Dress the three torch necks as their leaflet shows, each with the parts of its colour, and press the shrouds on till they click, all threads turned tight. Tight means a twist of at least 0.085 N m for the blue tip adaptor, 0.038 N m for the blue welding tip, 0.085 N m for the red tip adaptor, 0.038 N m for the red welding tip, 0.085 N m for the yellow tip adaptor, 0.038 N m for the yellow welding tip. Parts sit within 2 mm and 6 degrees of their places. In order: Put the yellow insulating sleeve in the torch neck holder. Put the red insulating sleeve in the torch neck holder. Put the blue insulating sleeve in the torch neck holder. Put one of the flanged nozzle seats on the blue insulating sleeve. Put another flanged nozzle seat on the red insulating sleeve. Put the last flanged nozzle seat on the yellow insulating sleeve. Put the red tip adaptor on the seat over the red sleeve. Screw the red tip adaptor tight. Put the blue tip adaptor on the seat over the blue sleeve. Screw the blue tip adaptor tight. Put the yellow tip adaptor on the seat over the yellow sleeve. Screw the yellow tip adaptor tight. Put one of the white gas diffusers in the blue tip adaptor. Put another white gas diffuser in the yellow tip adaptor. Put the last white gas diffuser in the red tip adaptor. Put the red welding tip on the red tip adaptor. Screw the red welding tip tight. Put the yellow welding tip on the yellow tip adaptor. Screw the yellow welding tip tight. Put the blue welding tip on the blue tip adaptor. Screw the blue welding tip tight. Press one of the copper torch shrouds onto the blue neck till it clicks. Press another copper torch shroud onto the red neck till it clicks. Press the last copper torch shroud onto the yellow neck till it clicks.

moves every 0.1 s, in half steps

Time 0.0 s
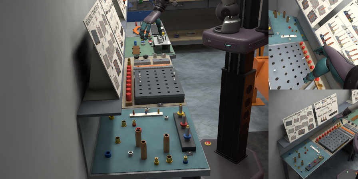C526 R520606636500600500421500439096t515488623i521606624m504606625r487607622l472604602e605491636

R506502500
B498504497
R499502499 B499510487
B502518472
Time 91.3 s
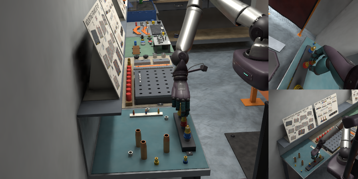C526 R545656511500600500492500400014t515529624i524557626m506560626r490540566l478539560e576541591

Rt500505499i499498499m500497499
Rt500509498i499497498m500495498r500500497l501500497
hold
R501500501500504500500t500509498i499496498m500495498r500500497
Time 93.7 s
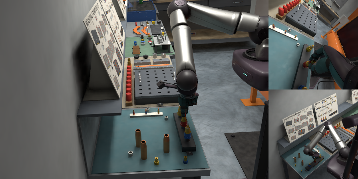C526 R545656511499600501534500594009t517533624i524557626m506558625r490543556l478542551e545557556

R507500499499624499500
R506500500497606500500
R504500499497570500500
R504500499497536500500t498516495m500493497
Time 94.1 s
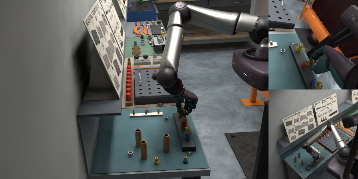C526 R545656512500600501583500555010t516532625i523556625m506557625r490543556l478542551e548561565

hold
hold
hold
R503498500500500500500
hold
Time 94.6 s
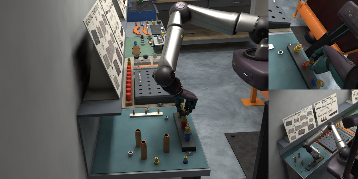C526 R545656512500600501586499551010t516532625i523556625m506557625r490543556l478542551e548562566

hold
Rt498517494i499492497
R504500499499498501500t498510497i499495498m500496498
R503500497499496501500t500502500i500499500m500499500
R504500496497494500500t500498500i499502500m500502500
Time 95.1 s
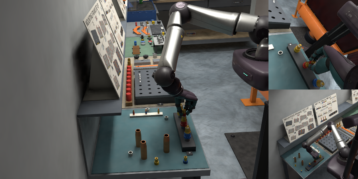C526 R545656512500600501586499551011t516531625i524556625m506557625r490543556l478542551e548562565

R503500497497490500500t500497500i500504500m500504500
R501502499497478500500t499495499i500509500m500508500r500499501l500499501
R500502500499454501500i500509499r500499502
R499500501499424501500t499499500i500506500r500498506l501498505
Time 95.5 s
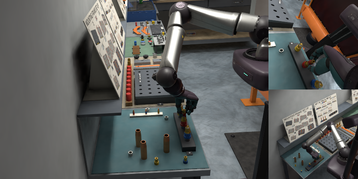C526 R545656511501600500580499560023t516526624i524565625m506564625r490542557l478541551e547561564

R500500500499396501500i500501500r500499504l501499504e486480453
R500500500500378500500t500502500r500499503l501499506
R501498499501370501500r500498503
R500498500501366501500r500498503l500499504e498462466
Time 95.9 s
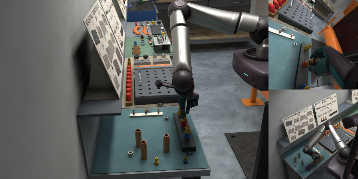C526 R545657511500600500528500596023t515527624i524566625m506565625r490540562l479540557e545557556

R503498500501366501500r500499503l500500502
R504498502500366500500l500500501
R504498502500366500500r500501501e518448505
R504498502500366500500r500501501
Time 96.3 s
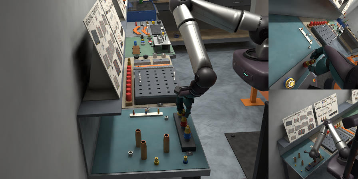C526 R545657511500600500452500588023t515528624i524566625m506565625r490539564l478539559e547549553

R504498502499366501500r500501501e535444536
R506498503499366501500r500500501
R506498503499366501500r500500501e556438565
R504498502499366501500
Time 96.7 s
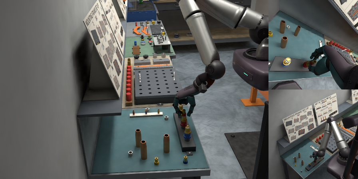C526 R545657511500600500404500529023t515528624i524566625m506565625r490540566l478539559e553539560

R503498503499368501500e579442583
R503498503500366500500
R504498504500366500500e584470591
R503498506500366500500
